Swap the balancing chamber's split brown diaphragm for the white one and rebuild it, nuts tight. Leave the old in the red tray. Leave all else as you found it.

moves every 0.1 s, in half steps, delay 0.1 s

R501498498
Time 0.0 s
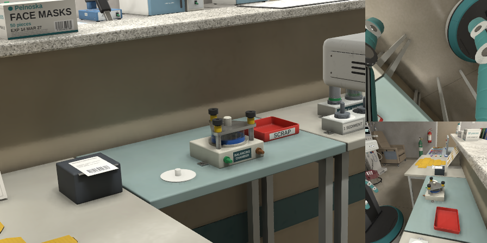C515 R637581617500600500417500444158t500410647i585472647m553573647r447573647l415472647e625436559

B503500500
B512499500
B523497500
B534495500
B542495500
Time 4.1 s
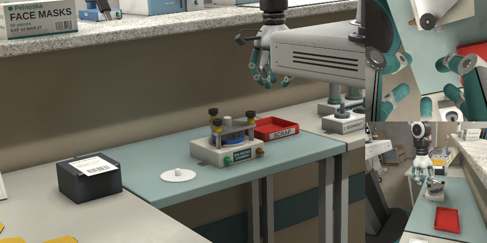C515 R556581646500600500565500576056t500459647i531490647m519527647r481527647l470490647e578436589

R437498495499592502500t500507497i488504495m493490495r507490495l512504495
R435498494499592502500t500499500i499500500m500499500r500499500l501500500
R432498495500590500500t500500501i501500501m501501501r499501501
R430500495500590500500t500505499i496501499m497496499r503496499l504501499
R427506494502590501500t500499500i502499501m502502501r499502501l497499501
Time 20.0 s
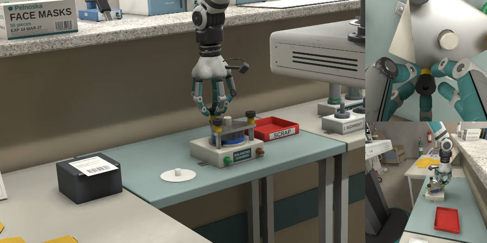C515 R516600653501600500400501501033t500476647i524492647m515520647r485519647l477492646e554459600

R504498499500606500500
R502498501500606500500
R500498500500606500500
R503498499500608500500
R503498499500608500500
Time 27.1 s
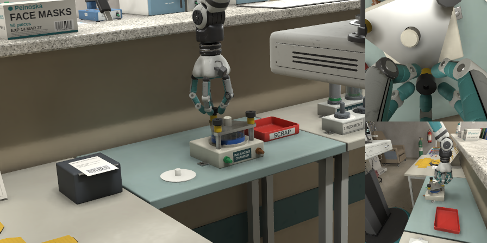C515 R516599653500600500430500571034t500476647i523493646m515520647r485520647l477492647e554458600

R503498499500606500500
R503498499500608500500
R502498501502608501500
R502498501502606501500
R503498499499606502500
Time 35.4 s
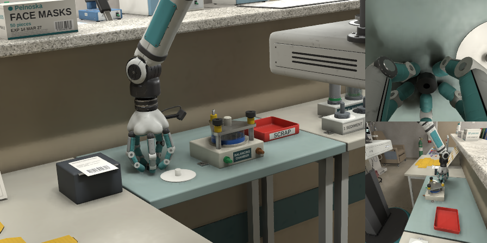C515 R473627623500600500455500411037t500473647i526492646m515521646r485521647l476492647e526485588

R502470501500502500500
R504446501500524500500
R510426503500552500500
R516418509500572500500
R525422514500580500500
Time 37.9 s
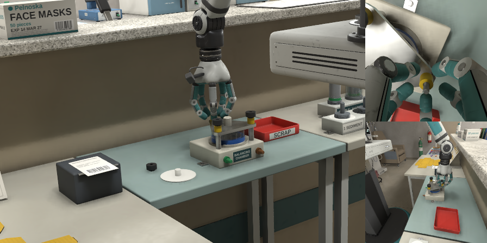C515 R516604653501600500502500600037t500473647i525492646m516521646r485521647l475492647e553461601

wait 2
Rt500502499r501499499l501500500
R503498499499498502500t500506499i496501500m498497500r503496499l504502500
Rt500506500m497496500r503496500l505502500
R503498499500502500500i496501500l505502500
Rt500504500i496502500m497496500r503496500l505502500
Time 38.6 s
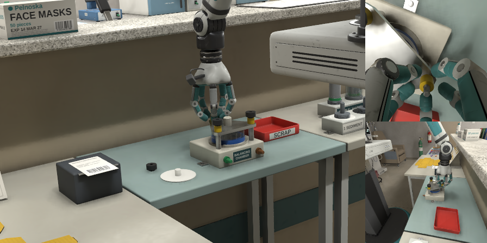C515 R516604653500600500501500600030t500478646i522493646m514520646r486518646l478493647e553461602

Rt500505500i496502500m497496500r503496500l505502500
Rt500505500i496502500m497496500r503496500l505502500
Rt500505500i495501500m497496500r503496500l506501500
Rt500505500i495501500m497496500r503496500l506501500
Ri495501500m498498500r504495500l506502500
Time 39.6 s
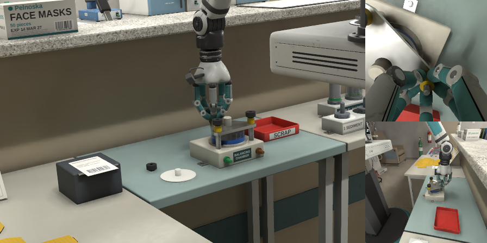C515 R516603653500600500502500600014t500486647i515495647m510513647r491512647l487495647e554460601

R499456496t500509495
R485466483500502500500m492490493
R464480468500506500500
R445492449500508500500
R430496436500510500500
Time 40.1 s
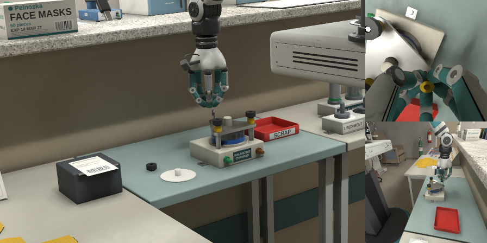C515 R512594650500600500505500600014t500487646i514496646m510513647r492512646l487495647e554454596

R422498429499512502500
R420500429499514502500
R422506429500516500500
R422512429500516500500
R424520430499516502500
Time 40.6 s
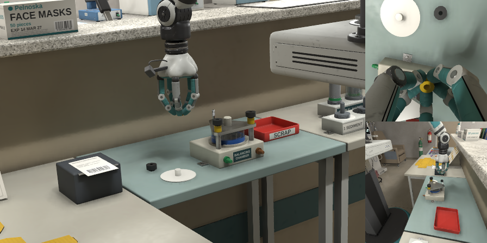C515 R492594632500600500516500599014t500487646i514496646m510513647r492512646l487495647e543455587

R427528433499516502500
R429542438499514502500
R436556442499514502500
R448574452499514502500
R461584463499514502500
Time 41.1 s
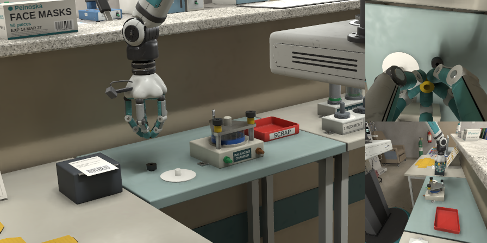C515 R474603616500600500529500596014t500487646i514496646m510513647r492512646l487495647e530465580

R478586476500510500500
R491576489499508502500i489503494m491490493r507489493l512506493
R499554496
R503532499501502503500
R502514501
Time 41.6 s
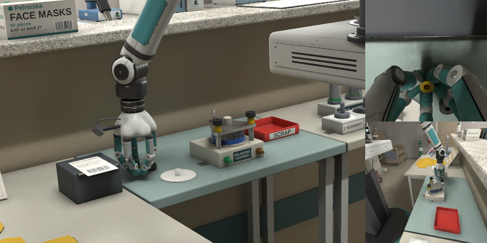C515 R466624608500600499538500592014t500487646i514496646m510513647r491512647l487496647e522482580

hold
hold
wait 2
R503498499500498500500t500506497i491502496m493492495r505492495l509505495
Rt500502499i497501499m498497499r502497499l503502499
Rt500499500i501500500m500501500r500501500l499500500
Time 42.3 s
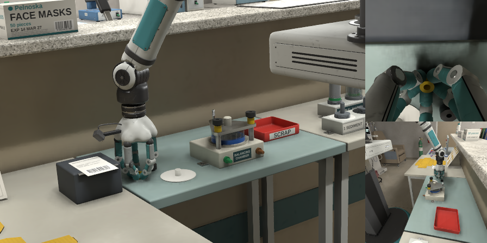C515 R466627609500600500538500592014t500487646i514496646m510513647r491512647l487496647e522483580

R502496501500502500500
Ri501500499m500501499r500500499l499500499
Rt500499499m500500499r499500499
R503498499t500497500i503499500m502502500r498502500l497499500
Rt500492500i506498500m504506500r496506500l492497500
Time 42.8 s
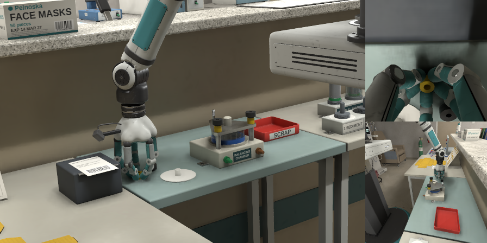C515 R466627609500600500539500592018t500485647i516495646m511515647r490513647l485495647e522484580

R503496499t500490500i509497501m506508500r494508500l490497500
R503492499t500490500i509496501m505508500r495508500l490497500
R502480501i506497500m503504500
R502468501500502500500i503499500
R506444500500518500500r499501500
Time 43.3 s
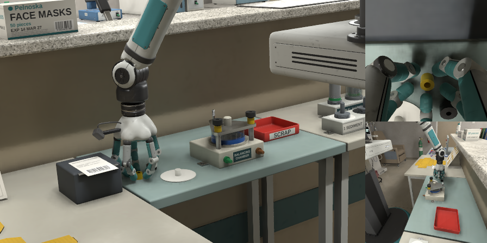C515 R466625609500600500539500592039t500473647i526492647m516523647r484522647l475492647e522482579

R512422502500536500500
R527410508500554500500
R544412514500568500500
R561424519500576500500
R574436523500580500500
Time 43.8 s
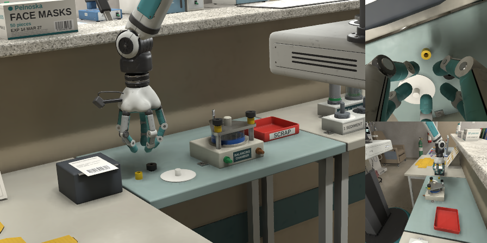C515 R471606610500600500570500572040t500472647i527492647m517523647r484523647l473491647e529466578

R586450527498582499500
R592462529498584499500
R593474529501582498500
R595482530501580498500
R597490531500578500500
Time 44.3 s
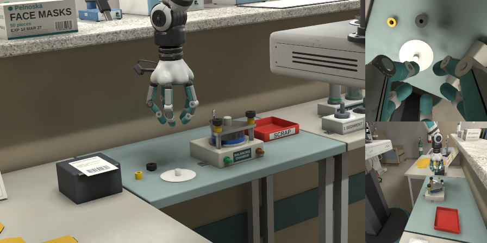C515 R493594618500600500600500504040t500472647i527492647m517523647r484523647l473491647e543450581

R597494531500572500500
R584500526501558498500
R569506522501544498500
R542516513500528500500
R520524504500514500500
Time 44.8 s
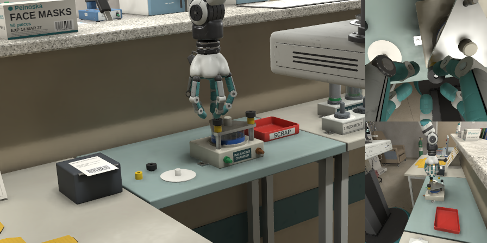C515 R515594625500600500585500447040t500472647i527492647m517523647r484523647l473491647e553445586

R506528500
R503526499
R503516499
hold
hold
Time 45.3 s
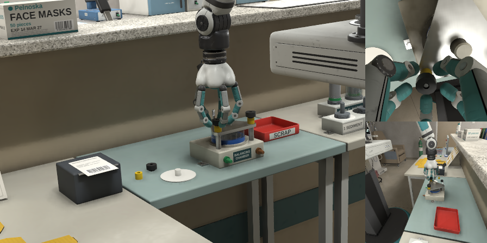C515 R517600626500600500582500442040t500472647i527492647m517523647r484523647l473491647e552449589

hold
R503498499500498500500t500504500i497501500m498497500r502497500l504501500
Rt500505500i495501500m497496500r503496500l506502500
R502498501500496500500t500505500m497496500r503496500
Rt500505500i495501500m497496500r503496500l506502500
R503498499500496500500t500505500i495502500m497496500r503496500l506502500
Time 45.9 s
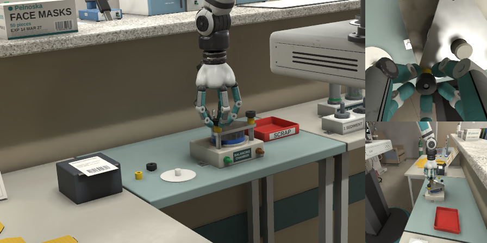C515 R517600626500600500583500444033t500476647i523492647m514520647r486520647l478493647e552449589

R503498499500494500500t500505500i495502500m497496500r503496500l506502500
R503496499500488500500t500505500i495502500m497496500r503495500l502501499
R504498499500476500500t500500499i499500500r503495500
R504498499500444500500t500504498i494501497m497496497r503496497l507502496
R504498499500412500500t500507496i490503494m495492495r506493494l512504494
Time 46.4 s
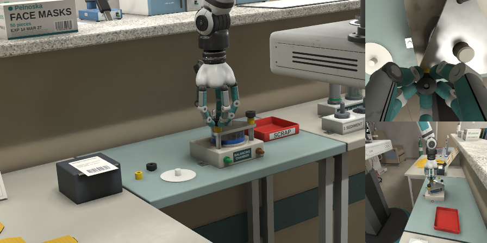C515 R517600626500600500588500453024t500480648i520494648m511516648r488516648l481494648e552449589

R502498501500396500500t500511495i486504492m493490493r509491492l515505492
R502498501499394502500m494490494
R503498499499394502500l514504493
R503496499500394500500
R503496499500394500500
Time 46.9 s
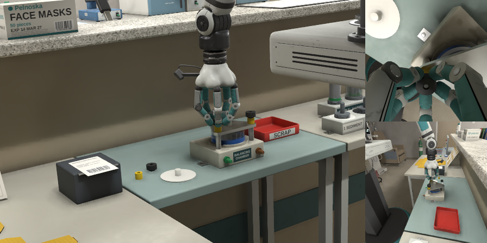C515 R518600626500600500592500539022t500481647i519494647m511515646r489515646l482495647e552449589

R502496501500394500500
R502496501500394500500
R503496499500394500500
R503496499500394500500
R503498499500394500500
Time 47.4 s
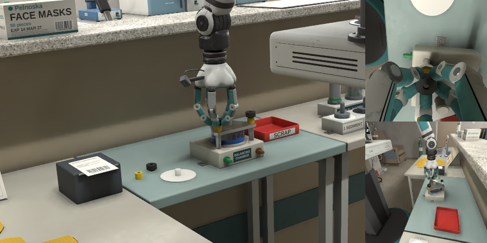C515 R518600626500600500519500598022t500482647i519494647m511515646r489515646l482495647e552449589

R503498499500394500500
R503496499500394500500i486502493l514502493
R503496499500392500500
R503498499500392500500
R503496499500394500500
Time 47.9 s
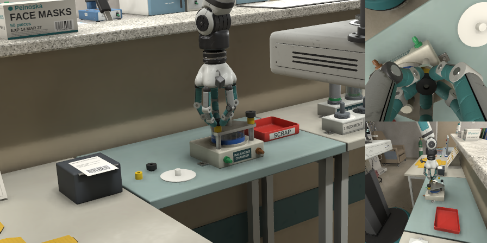C515 R518600626500600500429500571022t500482647i519494647m511515646r489515646l482495647e552449589

R503496499500394500500
R503498499500394500500
R503496499500394500500
R503496499500394500500
R503498499500394500500
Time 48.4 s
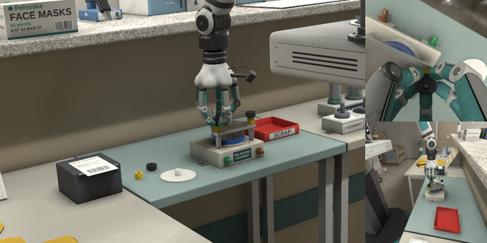C515 R517600626500600500402500481022t500481647i519494647m511515646r489515646l482495647e552449589

R504496499500394500500
R504496499500394500500r509491494l514501494
R503498499500394500500
R503496499500394500500
R504496499500394500500
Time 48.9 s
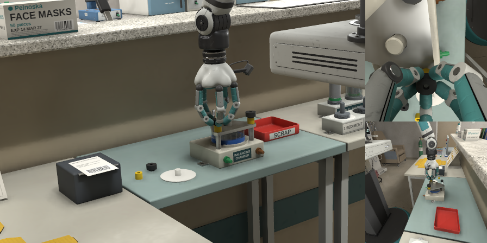C515 R517600626500600500461500408022t500481647i519494647m511515646r489515646l482494647e552449589

R504498499500394500500
R504498499500394500500
R504498499500420500500
R504498499500462500500
hold
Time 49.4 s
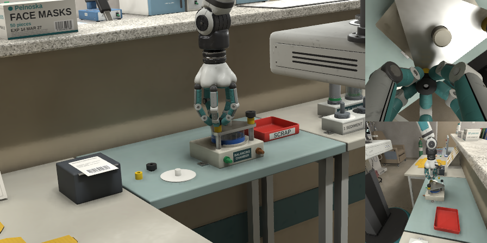C515 R517600626500600500548500412022t500481647i519494647m511515646r489515647l482494647e552449589

hold
Rt500507497i490502496m496493496r507494496l510501496
R504498499500506500500t500502499i497500499m499498499r502498499l503500499
R504498499500516500500t500499500i501500500m500501500r500501500l499500500
R502498501500530500500m500501500
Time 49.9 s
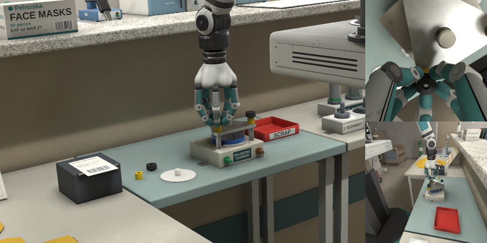C515 R517600626500600500552500414022t500481647i519494647m511515646r489515647l482494648e552449589

R502498501500560500500t500499500m500501500r499501500
R503498499500590500500i501500500m500501500l500499500
R503498499500604500500t500497499i503499499m502503499r498502499l497498499
R502498501500606500500t500496499i504499499m503504499r498503499l496497499
R504498501500606500500t500496500i503499500m502503500r498503500
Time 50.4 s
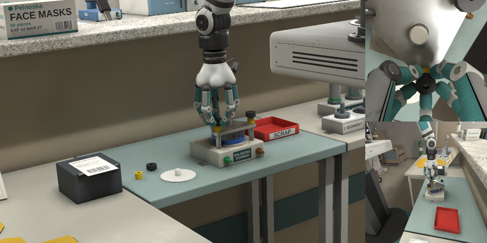C515 R517600626500600500492500400027t500478647i521493647m513517647r487517647l479494648e552449589

R504498499500606500500t500498500
R503498499500608500500
R503498499500608500500l501500500
R502498501500606500500l501500500
R503498499500606500500i499500500
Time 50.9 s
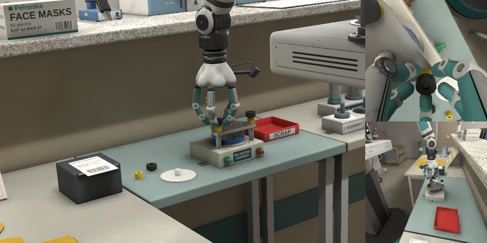C515 R518600626500600500413500451034t500475647i524492647m515520647r486519647l476492647e552449589

R503498499500606500500
R503498499500606500500
R502498501500608500500
R502500501500608500500
R503500499500606500500
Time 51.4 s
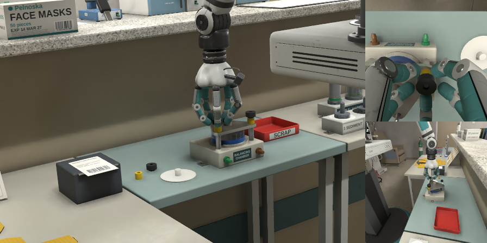C515 R518600626500600500411501545034t500475647i523492647m515520647r486519647l477492647e552449589

R503498499502606501500
R503496499502606501500
R503498499499606502500
R502498501499606502500
R504498501500608500500
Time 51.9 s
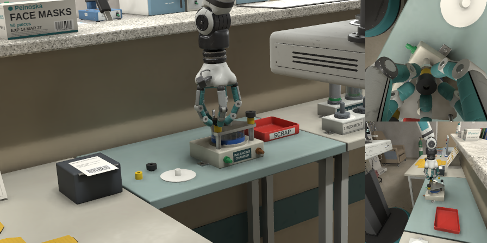C515 R517600626500600500478500598034t500475647i523492647m515520647r486519647l477492647e552449589

R503498499500608500500
R503498499500606500500
R503498499500606500500
R502498501500606500500
R503498499500604500500
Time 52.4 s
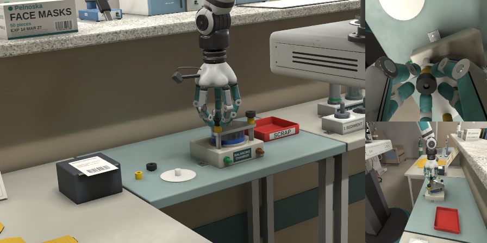C515 R518600626500600500576500565034t500475647i523492647m515520647r486519647l477492647e552449589

R503498499500572500500
R503498499502530501500
hold
hold
R504498501500498500500t500501500i499501500m499499500r501499500l502501500
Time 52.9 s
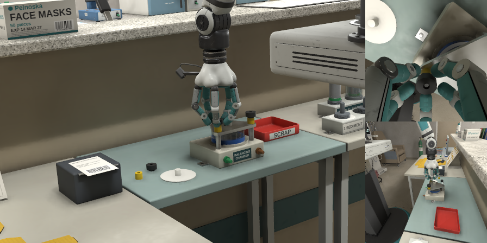C515 R517600626500600500598500519034t500475647i523492647m515520647r486519647l477492647e552449589

R504498501500496500500t500504500i495502500m497496500r503496500l505502500
R503500499500490500500t500505500l505502500
R503500499500478500500t500505500i494502500m497496500r503496500l506502500
R503498499500446500500t500505500i499500500m497495500r504496500l503501500
R503498499500416500500t500501500m497495500r501499500l501500499
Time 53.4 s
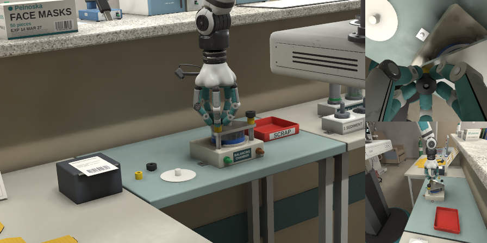C515 R518600626500600501596500527025t500479647i520494647m512517647r488516647l481494647e552449589

R503498499500400500500t500502499i495500498m498498498r502498498l504502498
R503498499500396500500t500505497i489502495m496494495r505494495l509503495
R503500499498396499500t500508495i485504493m493491493r508490493l513505493
R503498499498396499500t500509495i485504492m492489493r509489493l514505493
R503498499500396500500t500508496
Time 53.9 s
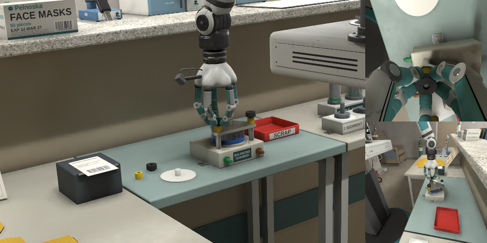C515 R517600626500600500541500591022t500481646i519495647m511516646r488515647l482494647e552449589

R504496499499396502500l514504493
R503496499500396500500i486502493
R503498499500396500500
R503496499500394500500
R503496499500396500500
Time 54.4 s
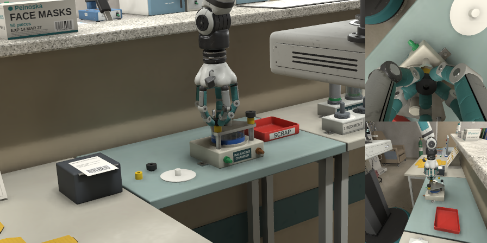C515 R517600626500600500449500586022t500481646i519496647m511515646r488515647l482494647e552449589

R503498499500396500500
R503498499500396500500
R503496499500396500500
R503496499500396500500
R504498499500396500500
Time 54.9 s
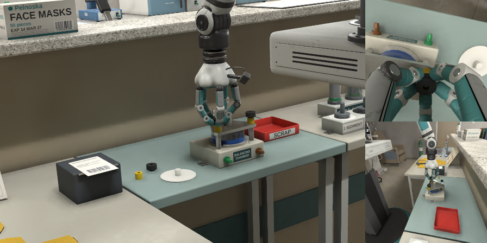C515 R517600626500600500400500508022t500481646i519495647m511515646r488515647l482494647e552449589

R504498499500396500500
R503496499500396500500
R503496499500396500500
R504498499500394500500
R504498499500394500500
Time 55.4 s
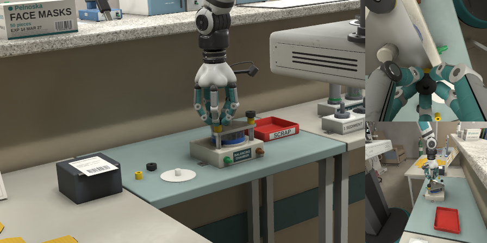C515 R517600626500600500436500423022t500481646i519495647m511515646r488514646l482494647e552449589

R503496499500396500500
R503496499500396500500
R504498499500396500500
R504498499500404500500
R504498499500438500500i485501493m493490494r510491494l514504493
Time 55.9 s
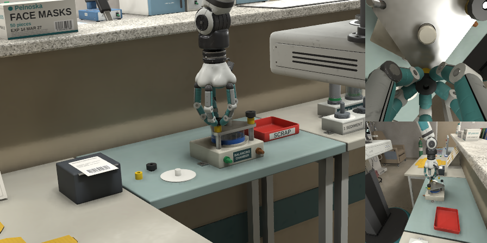C515 R517600626500600500526500404021t500481646i519495647m511515646r488514646l482494647e552449589

hold
hold
hold
Rt500504498i493501497m496495497r505495497l507502497
R502498501500504500500t500501500i500501500m499500500r500499500l501500500
R502498501500514500500t500499500i501500500m500501500r500501500l499500500
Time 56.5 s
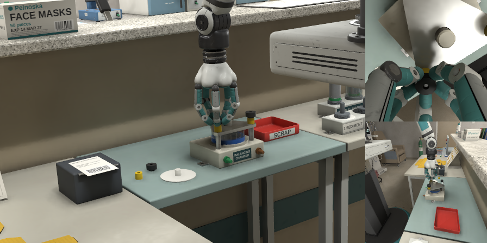C515 R518600626500600500552500414021t500481646i519494647m511515646r489514647l482494647e552449589

R502498501500530500500m500501500r500501500
R503498499500560500500t500499499i501499499m500501499r499501499l499499499
R503498499500590500500t500499499m500501499
R503498499500604500500t500496500i504499500m502503500r497503500l497498500
R504498501500606500500t500496500i503499500m502503500l497498500
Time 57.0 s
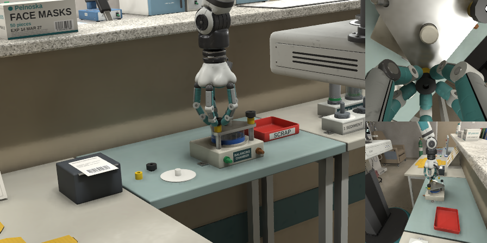C515 R517600626500600500512500401026t500479646i520494647m512517646r488516647l479494647e552449589

R504498501500606500500
R503498499500606500500t500499500i501499500
R503498499500608500500t500501500l499500500
R503498499500608500500
R502498501500606500500r500501499
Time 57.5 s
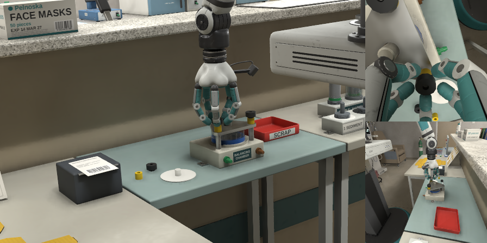C515 R518600626500600500424500435033t500475646i523493647m514520646r485519647l477492647e552449589

R502498501500606500500
R503498499500606500500l500500499
R503498499500606500500
R503498499500606500500
R502498501500608500500
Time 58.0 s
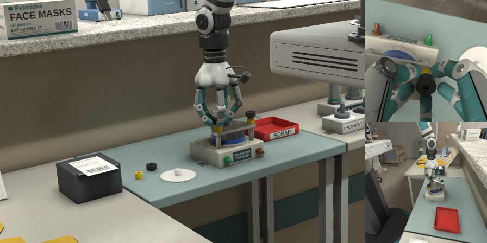C515 R518600626500600500404500527033t500476646i523492647m514520646r485520646l477492646e552449589

R503500499500608500500
R503500499500606500500
R503498499500606500500
R502498501500606500500
R504498501502606501500
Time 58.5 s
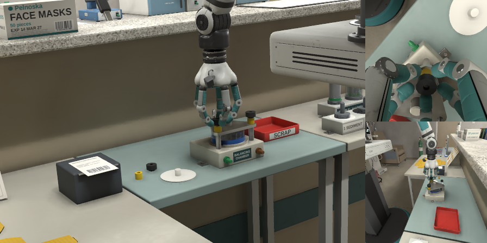C515 R517600626500600500469500595033t500476646i523492647m514520646r485520646l476492646e552449589

R504498499502606501500
R503498499500608500500
R503498499500608500500
R502498501500606500500
R503498499500606500500
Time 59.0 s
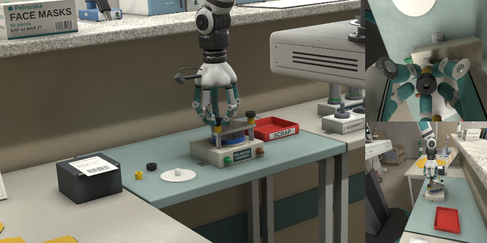C515 R518600626500600500562500578033t500476646i523492647m514520646r485520646l476492646e552449589

R503498499500604500500
R503498499502572501500
hold
R503498499499506502500
hold
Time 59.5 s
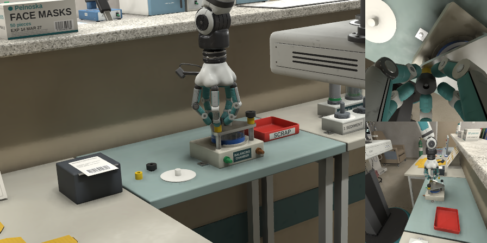C515 R518600626500600500598499519033t500476646i523492647m514520646r485520646l476492646e552448589

hold
R502498501500498500500i498500499m500499500
R502498501500496500500t500504500i495502499m498496500r502497500l503501500
R503498499500490500500i495502500m497496500r503497500l504501500
R503498499500478500500t500504500m497496500
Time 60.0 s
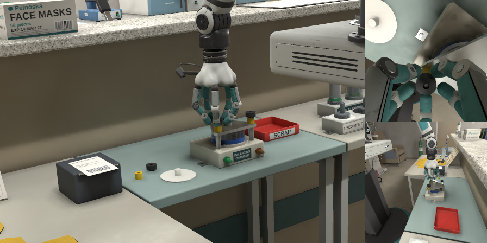C515 R517600626500600500598500520032t500477646i522493646m514519647r485520646l477492646e552449589

R503498499500446500500t500504500i496501500m497496500r503497500l504502500
R503498499500414500500t500504500i500499499m500500499r502496500l504502500
R503498499500400500500t500499500m500500499r502496500l502501500
R504500499500396500500t500502499i496500498m498496498r501498499l502501499
R504500499500396500500t500505497i490502496m494492496r504495496l506502496
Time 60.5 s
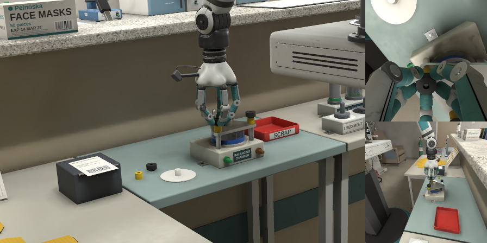C515 R517600626500600500572500569024t500480647i520494647m512517647r488516647l481493647e552448589

R503498499500396500500t500509495i486504494m492488494r507493494l510503494
R503498499500396500500t500510495i485505493r508492494l511503494
R503498499500396500500
R504498499500396500500i487504494r509492494
R504498499500396500500t500508496
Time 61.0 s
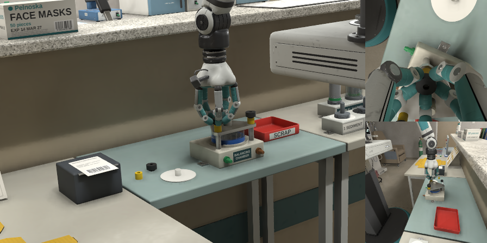C515 R517600626500600500485500599022t500482646i519495646m510515646r488515646l482494646e552448589

R503498499498396499500m494488494
R503498499498396499500
R503498499500396500500
R503498499500396500500
R503498499500394500500
